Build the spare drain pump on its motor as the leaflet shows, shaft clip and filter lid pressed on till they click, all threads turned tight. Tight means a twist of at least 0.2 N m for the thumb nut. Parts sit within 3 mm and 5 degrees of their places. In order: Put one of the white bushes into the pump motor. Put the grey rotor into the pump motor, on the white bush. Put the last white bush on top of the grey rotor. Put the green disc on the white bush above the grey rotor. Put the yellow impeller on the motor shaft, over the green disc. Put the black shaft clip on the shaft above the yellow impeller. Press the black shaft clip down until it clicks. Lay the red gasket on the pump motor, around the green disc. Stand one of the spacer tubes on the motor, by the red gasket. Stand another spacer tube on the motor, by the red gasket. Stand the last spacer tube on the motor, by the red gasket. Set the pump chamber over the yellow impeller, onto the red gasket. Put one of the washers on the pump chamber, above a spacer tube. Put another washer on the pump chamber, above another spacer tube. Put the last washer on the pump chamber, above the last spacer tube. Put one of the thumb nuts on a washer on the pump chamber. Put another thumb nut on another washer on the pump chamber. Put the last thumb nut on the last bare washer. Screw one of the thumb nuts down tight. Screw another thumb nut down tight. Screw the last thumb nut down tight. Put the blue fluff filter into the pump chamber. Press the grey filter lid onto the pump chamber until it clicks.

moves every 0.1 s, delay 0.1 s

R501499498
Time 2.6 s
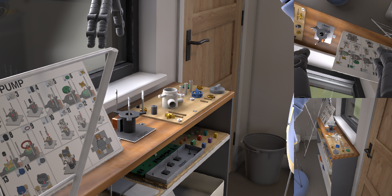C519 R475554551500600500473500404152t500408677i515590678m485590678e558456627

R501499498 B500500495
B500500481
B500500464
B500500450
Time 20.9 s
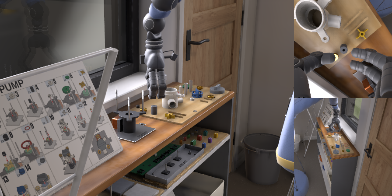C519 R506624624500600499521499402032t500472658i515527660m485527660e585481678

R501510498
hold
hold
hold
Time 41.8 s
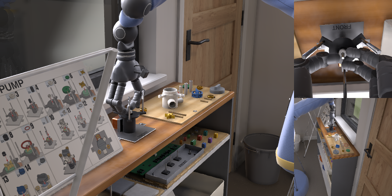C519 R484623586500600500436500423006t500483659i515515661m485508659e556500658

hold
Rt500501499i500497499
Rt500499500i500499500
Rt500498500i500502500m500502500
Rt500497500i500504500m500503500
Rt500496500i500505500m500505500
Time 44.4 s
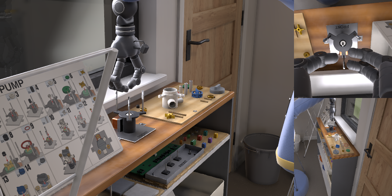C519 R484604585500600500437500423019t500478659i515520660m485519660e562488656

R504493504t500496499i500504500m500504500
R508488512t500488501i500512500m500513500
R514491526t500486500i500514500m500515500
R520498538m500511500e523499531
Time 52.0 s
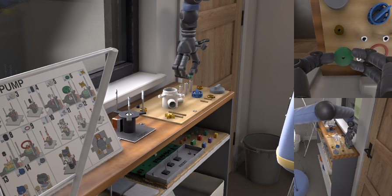C519 R542625704500600500441500419034t500471659i515527660m485528660e644509724

R476483450500502500500e468489489
R474487445500502500500e463491487
R472488442e459491484
R472487441499501500500e458491482
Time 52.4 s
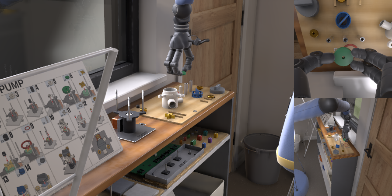C519 R533617683500600501439501421034t500471659i515527660m485528660e631502718

R472486439499502500500e457491480
R472487439e457492478
R472488440500501500500e457493476
R471488441500501500500e459481467
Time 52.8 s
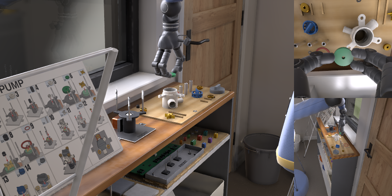C519 R521612658500600501437501422034t500471659i515527660m485528660e611497707

R471487440499502501500e461476461
R472487440e462483464
R472487440499501501500e461493466
R472488442499501500500e461497466
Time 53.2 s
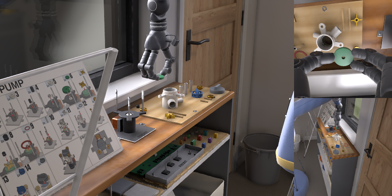C519 R509607632500600501436501423034t500471659i515527660m485528660e594488691

R471488441499502500500e462498464
R472488443e464498463
R475489446500501501500e468499464
R480492455500501501500e474501470
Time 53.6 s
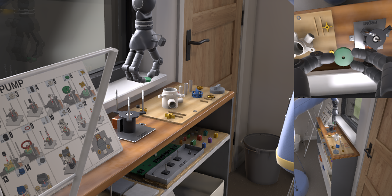C519 R497603607501600500434501425034t500471659i515527660m485528660e577486674

R484497465e479503477
R487504472499501501500e481507482
R488511474
R490518479
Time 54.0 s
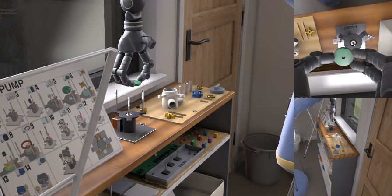C519 R490602591500600500433501426034t500471659i515527660m485528660e567486662

R493524484
R497524491
R499520496
R501510498
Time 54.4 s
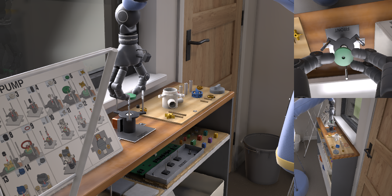C519 R486611585500600500433500426034t500471659i515527660m485528660e560492658

hold
R501499499
hold
hold
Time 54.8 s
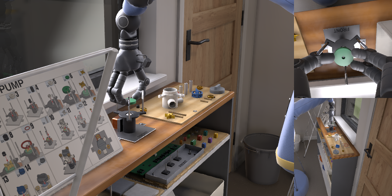C519 R486614584500600500433500426034t500471659i515527660m485528660e559494658

hold
R500499499
hold
R500499499
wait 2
R500502498
R500504498e497501497
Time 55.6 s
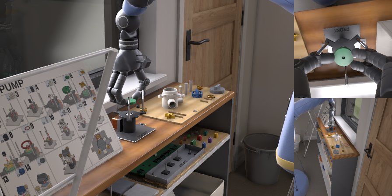C519 R486614585500600500433500426034t500471659i515527660m485528660e559495659

R500504499e497501497
R500503499
R500504498
R500505498
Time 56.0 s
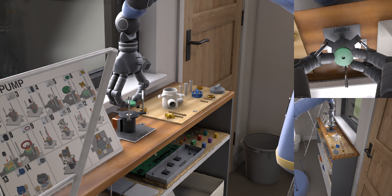C519 R486616585500600500433500426034t500471659i515527660m485528660e559495658

R501508499
R501510499
R500510499
R500509498
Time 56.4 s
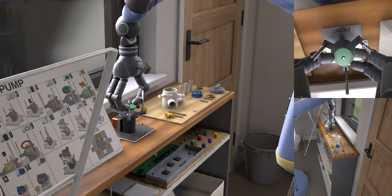C519 R486620585500600500433500426034t500471659i515527660m485528660e558497659

R500507498
R501505498
hold
hold
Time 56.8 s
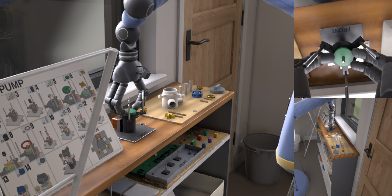C519 R486623584500600500433500426034t500471659i515527660m485528660e556499659

R500499499
hold
Rt500503499m500497499
Rt500501500i500499500m500499500
Rt500499500i500501500m500501500
Rt500498500i500502500m500502500
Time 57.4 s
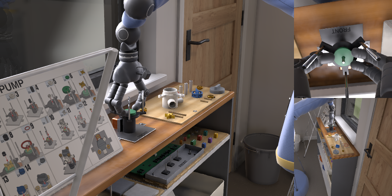C519 R486624585500600500433500426034t500471659i515527660m485528660e556500659

Rt500496500i500504500m500504500
Ri500504500
hold
Ri500502500
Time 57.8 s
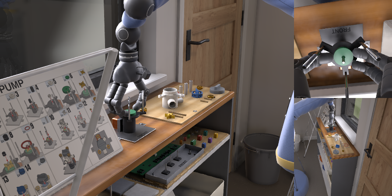C519 R486624585500600500433500426041t500467659i515530660m485531660e556500659

hold
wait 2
R500496499
R500492499
R500488499
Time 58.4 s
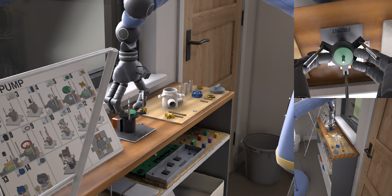C519 R486623585500600500433500426043t500466659i515532660m485532660e557499659

R501485498
R500479498e505488496
R500474499e507484495
R500472499
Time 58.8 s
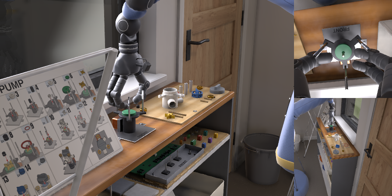C519 R486615585500600500433500426043t500466659i515532660m485532660e559496658

R500472499
R500477499
R500483499
R500491498
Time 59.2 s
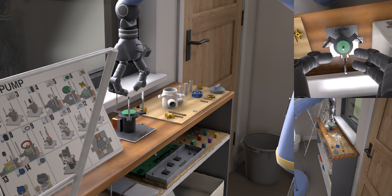C519 R486605585500600500433500426043t500466659i515532660m485532660e562489657

hold
hold
hold
R505493502t500506500i500492500m500491500
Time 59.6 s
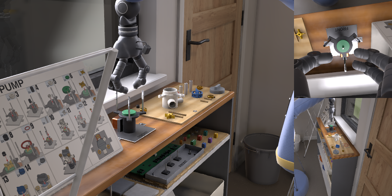C519 R486604584500600500433500426043t500466659i515532660m485532660e563488657

R510488506500499500500i500489500m500489500
R517489512500492500500t500505500i500495500m500495500e515490511
R521494515501483500500t500503500i500495500m500495500
R519497513500470500500t500502500
